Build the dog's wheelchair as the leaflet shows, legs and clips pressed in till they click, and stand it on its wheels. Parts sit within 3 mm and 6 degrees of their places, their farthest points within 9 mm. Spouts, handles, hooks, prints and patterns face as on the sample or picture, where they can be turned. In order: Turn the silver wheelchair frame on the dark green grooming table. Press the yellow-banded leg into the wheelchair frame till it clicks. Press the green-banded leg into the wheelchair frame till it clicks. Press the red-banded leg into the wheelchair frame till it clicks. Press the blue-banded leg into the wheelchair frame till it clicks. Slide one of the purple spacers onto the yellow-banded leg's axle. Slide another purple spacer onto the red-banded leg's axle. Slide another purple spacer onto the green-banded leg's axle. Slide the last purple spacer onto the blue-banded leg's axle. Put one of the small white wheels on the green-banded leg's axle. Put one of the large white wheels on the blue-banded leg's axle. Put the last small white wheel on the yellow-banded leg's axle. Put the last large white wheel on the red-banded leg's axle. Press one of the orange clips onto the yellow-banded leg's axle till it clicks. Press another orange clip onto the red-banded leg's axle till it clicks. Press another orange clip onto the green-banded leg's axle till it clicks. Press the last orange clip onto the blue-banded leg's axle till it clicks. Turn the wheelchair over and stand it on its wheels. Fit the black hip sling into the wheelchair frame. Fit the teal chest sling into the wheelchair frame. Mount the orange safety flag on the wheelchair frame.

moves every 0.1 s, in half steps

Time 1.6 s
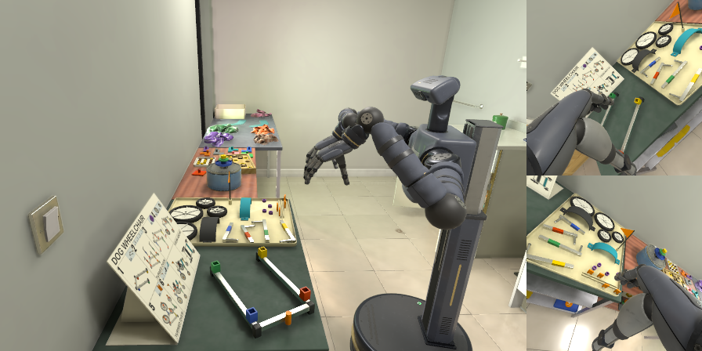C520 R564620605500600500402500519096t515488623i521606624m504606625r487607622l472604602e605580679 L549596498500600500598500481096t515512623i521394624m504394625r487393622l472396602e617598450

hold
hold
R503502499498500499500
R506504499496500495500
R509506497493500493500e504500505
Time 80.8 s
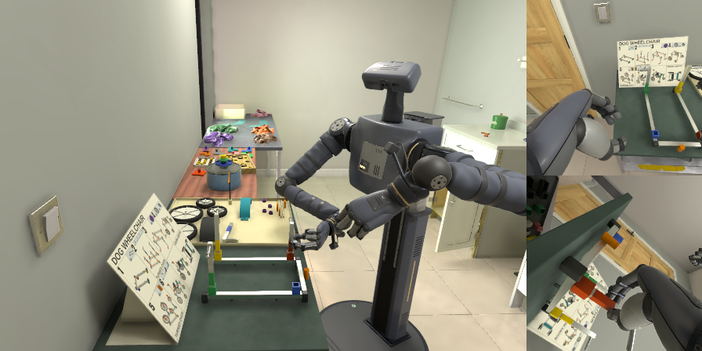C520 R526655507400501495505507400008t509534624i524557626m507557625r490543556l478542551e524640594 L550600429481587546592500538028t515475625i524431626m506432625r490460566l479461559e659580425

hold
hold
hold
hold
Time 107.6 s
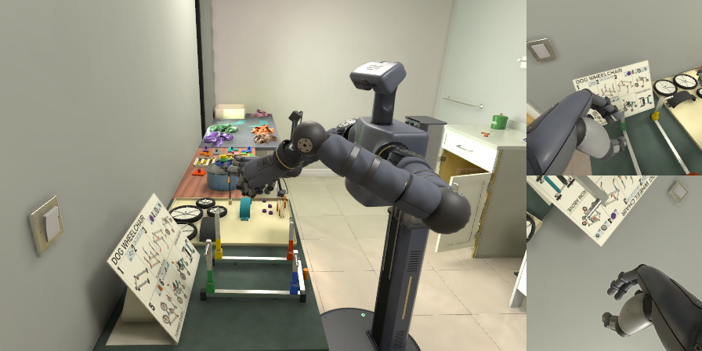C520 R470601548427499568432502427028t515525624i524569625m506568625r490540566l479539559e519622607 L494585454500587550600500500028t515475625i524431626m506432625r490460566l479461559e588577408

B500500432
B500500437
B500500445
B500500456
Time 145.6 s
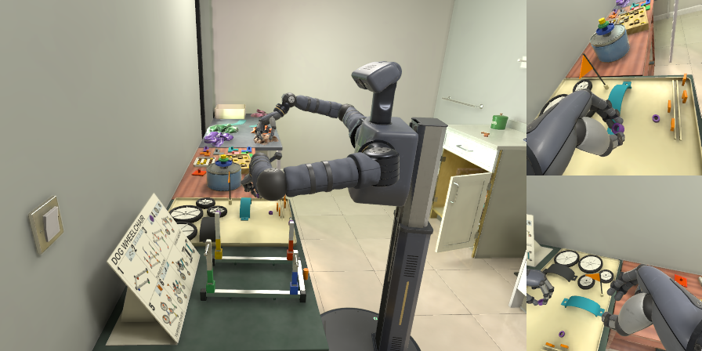C520 R502600650496587450400500508027t515525625i524568625m506567625r490540566l478539560e605577688 L494646586525595517562498421011t515467624i524441626m506440625r490457555l478458550e506593481

L477448414511476476500
L476454411511476473500
L477458409511476473500e533490413
L478460408511476473500e538488417
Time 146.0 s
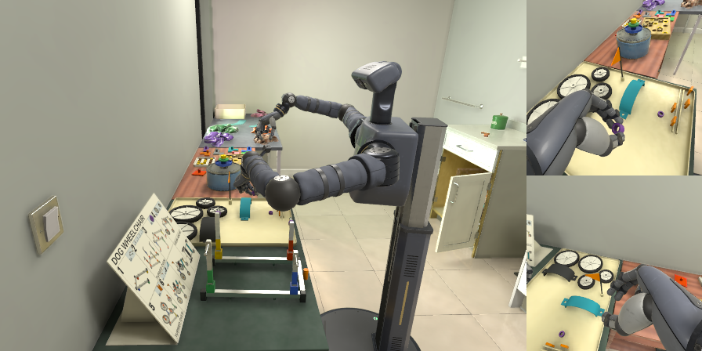C520 R502600650496587450400500508027t515525625i524568625m506567625r490540566l478539560e605577688 L489635566538587531575491434011t515467624i524441626m506440625r490457555l478458550e513591460

L478464405511476473500e544494418
L481468404511478473500e549496422
L481474404512478475500
L480476402511476473500
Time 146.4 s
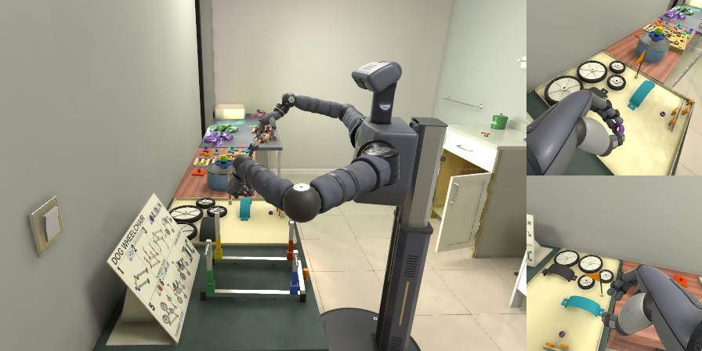C520 R502600650496587450400500508027t515525625i524568625m506567625r490540566l478539560e605577688 L485628545547575547583481447011t515467624i524441626m506440625r490457555l478458550e523590443

L481480397511476473500
L483482397511478473500
L483482397511478473500
L483482397511476473500
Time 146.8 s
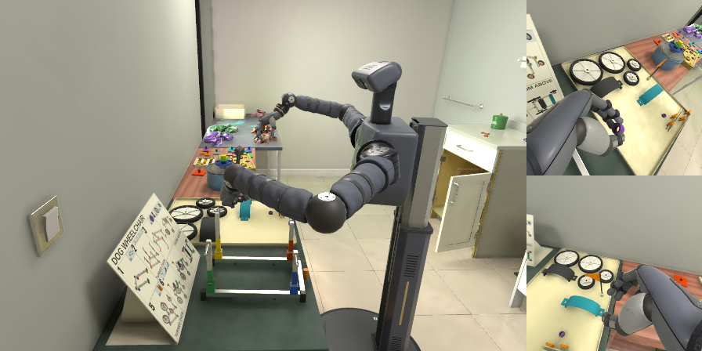C520 R502600650496587450400500508027t515525625i524568625m506567625r490540566l478539560e605577688 L482623523551560562586468461011t515467624i524441626m506440625r490457555l478458550e536591430

L484482395509478472500e550484462
L487484394509478472500
L486480396508476474500
L485480398508476474500
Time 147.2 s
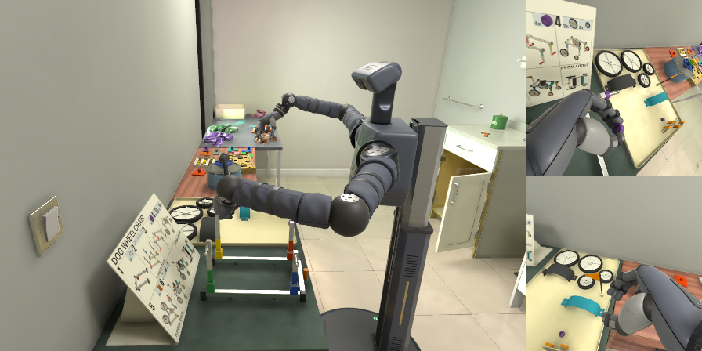C520 R502600650496587450400500508027t515525625i524568625m506567625r490540566l478539560e605577688 L478618500549545575584452474011t515467624i524441626m506440625r490457555l478458550e547588423

L486478401508478474500
L485478405509478472500
L484478409509476472500
L485480412508476474500
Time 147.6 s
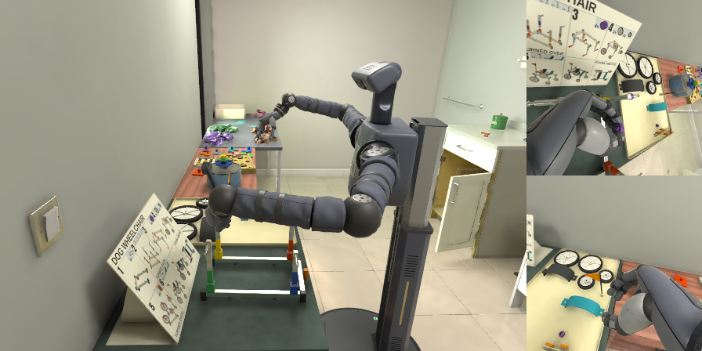C520 R502600650496587450400500508027t515525625i524568625m506567625r490540566l478539560e605577688 L475613479542530586576437485011t515467624i524441626m506440625r490457555l478458550e553587420

L484486417508476474500
L482492420508476474500
L481502424508476474500
L481512432508476474500
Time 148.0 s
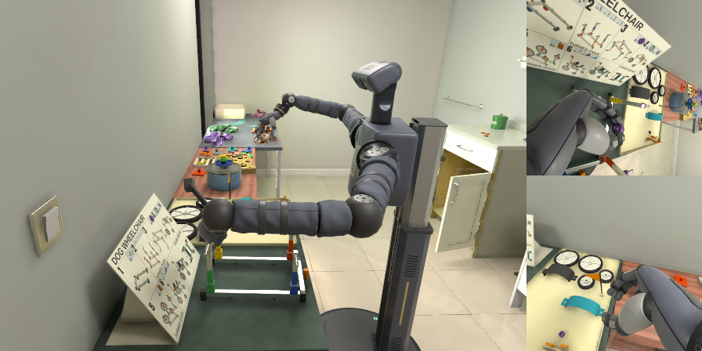C520 R502600650496587450400500508027t515525625i524568625m506567625r490540566l478539560e605577688 L471611461529516594564424494011t515467624i524441626m506440625r490457555l478458550e553587419

L481524436508476474500
L481532439508476474500e486502507
L480544440508476474500
L479554442508476474500
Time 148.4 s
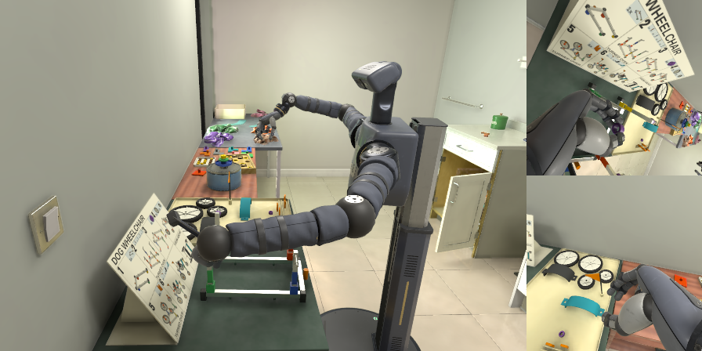C520 R502600650496587450400500508027t515525625i524568625m506567625r490540566l478539560e605577688 L466619448513506599548412499011t515467624i524441626m506440625r490457555l478458550e550588421

L478564447508476474500
L481566453507476476500
L485554473505482479500
L489536495503488485500
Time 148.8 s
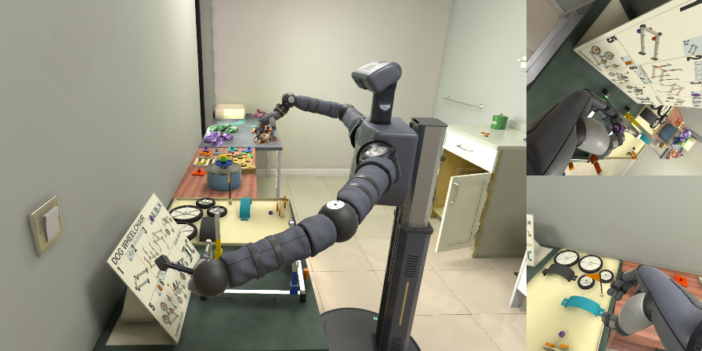C520 R502600650496587450400500508027t515525625i524568625m506567625r490540566l478539560e605577688 L461632440498500600532405500011t515467624i524441626m506440625r490457555l478458550e542594426

L496518517502494494500
L500504524
L501498516
hold
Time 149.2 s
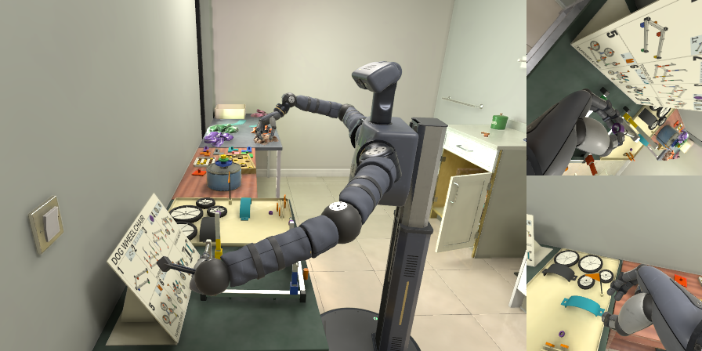C520 R502600650496587450400500508027t515525625i524568625m506567625r490540566l478539560e605577688 L461633443496499600531405500011t515467624i524441626m506440625r490457555l478458550e544594425

hold
L499500502
hold
L501500506
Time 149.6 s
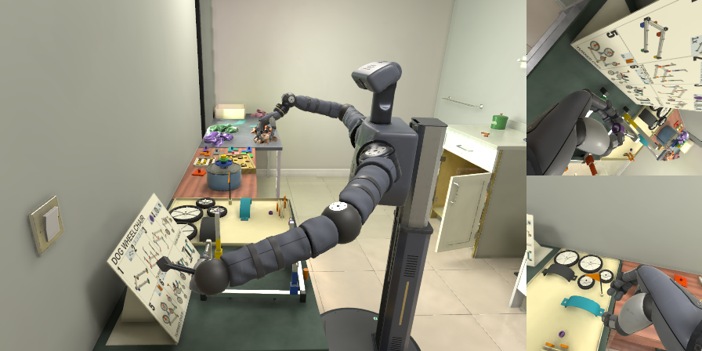C520 R502600650496587450400500508027t515525625i524568625m506567625r490540566l478539560e605577688 L461633443496499600531405500011t515467624i524441626m506440625r490457555l478458550e544594425

L500500510497500501500
L499500512496502499500
L501498513t503489497
L500500517
